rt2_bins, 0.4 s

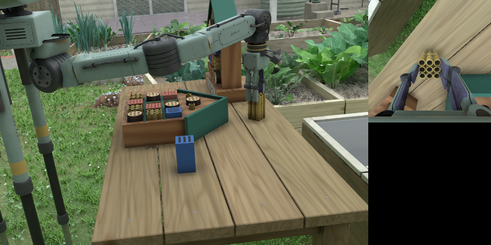R 873 40 92, 0 0 -100, -71 -70 0, 48. Base. Camera 539 -1194 505, 6 93 -37, 99 -9 -7

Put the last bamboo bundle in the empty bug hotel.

0 128 128 128 128 128 128 174 128 128 128
